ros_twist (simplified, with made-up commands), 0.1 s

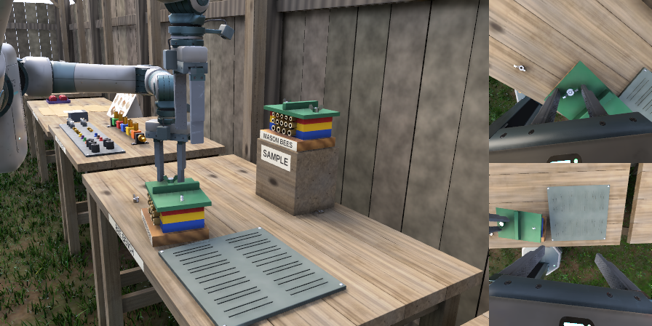R 482 -362 321, 0 0 -100, 0 -100 0, 128. L 503 -34 114, 0 0 -100, 78 -62 0, 54. Base. Camera 289 -1192 495, 34 90 -28, 94 -35 2

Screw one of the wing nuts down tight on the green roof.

right_twist: {linear: {x: 0.000, y: 0.000, z: 0.000}, angular: {x: 0.00, y: 0.00, z: 0.00}}
right_gripper: {position: 0.128}
left_twist: {linear: {x: -0.003, y: 0.002, z: -0.007}, angular: {x: 0.00, y: 0.00, z: 2.12}}
left_gripper: {position: 0.054}
cmd_vel: {linear: {x: 0.000, y: 0.000}, angular: {z: 0.00}}
